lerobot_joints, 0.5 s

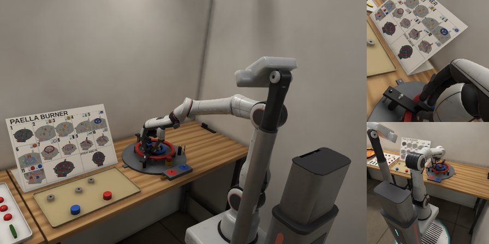R joints -5 -7 119 31 43 -72, 564 156 91, 10 10 -99, 77 62 14, 20, tips 21 45 177, 34 87 178, 9 87 178, -14 58 90, -31 57 80. Torso joints 301. Base. Camera -480 796 760, 72 -57 -39, -58 -81 12
{"j1.pos": -4.7, "j2.pos": -7.2, "j3.pos": 119.1, "j4.pos": 31.3, "j5.pos": 42.8, "j6.pos": -72.3, "grip.pos": 15, "thumb_x.pos": 21.3, "thumb_y.pos": 45.4, "thumb_z.pos": 176.9, "index_x.pos": 33.7, "index_y.pos": 86.7, "index_z.pos": 178.4, "middle_x.pos": 8.7, "middle_y.pos": 86.8, "middle_z.pos": 177.5, "ring_x.pos": -14.4, "ring_y.pos": 57.6, "ring_z.pos": 89.9, "little_x.pos": -31.5, "little_y.pos": 57.2, "little_z.pos": 80.3, "t1.pos": 301.3, "forward.pos": 0.0, "left.pos": 0.0, "turn_left.pos": 0.0}

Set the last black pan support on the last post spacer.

{"j1.pos": -4.6, "j2.pos": -8.2, "j3.pos": 116.9, "j4.pos": 27.8, "j5.pos": 45.6, "j6.pos": -69.7, "grip.pos": 15, "thumb_x.pos": 21.3, "thumb_y.pos": 45.6, "thumb_z.pos": 176.9, "index_x.pos": 33.7, "index_y.pos": 86.8, "index_z.pos": 178.4, "middle_x.pos": 8.7, "middle_y.pos": 86.9, "middle_z.pos": 177.5, "ring_x.pos": -14.4, "ring_y.pos": 56.8, "ring_z.pos": 93.8, "little_x.pos": -30.1, "little_y.pos": 55.7, "little_z.pos": 84.0, "t1.pos": 301.3, "forward.pos": 0.0, "left.pos": 0.0, "turn_left.pos": 0.0}
